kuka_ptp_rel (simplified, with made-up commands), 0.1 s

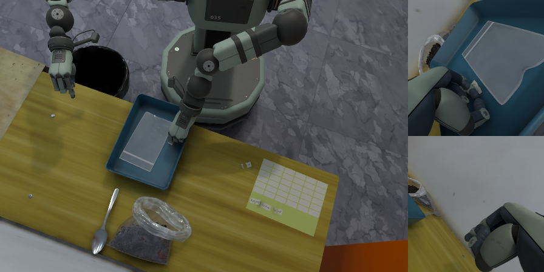R joints 151 102 66 116 52 4 -80, 488 -423 846, 62 13 -78, 77 6 63, 0, tips 18 37 68, 14 40 104, 5 37 62, -8 34 56. L joints 124 -9 63 80 48 -3 -16, 529 -138 700, 0 -5 -100, -92 38 -2, 0, tips 15 -32 88, 16 -47 89, 6 -36 56, -8 -34 51. Torso joints 408. Camera 890 -102 1715, -34 5 -94, -5 100 7

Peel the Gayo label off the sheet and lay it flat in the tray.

L: PTP_REL {A1 -0.13, A2 -0.26, A3 -0.10, A4 -0.90, A5 0.20, A6 -1.15, A7 -0.37}
L: SET_index({index_x 0.1, index_y 1.0, index_z -0.8})
L: SET_ring({ring_x 0.0, ring_y 0.0, ring_z -1.1})
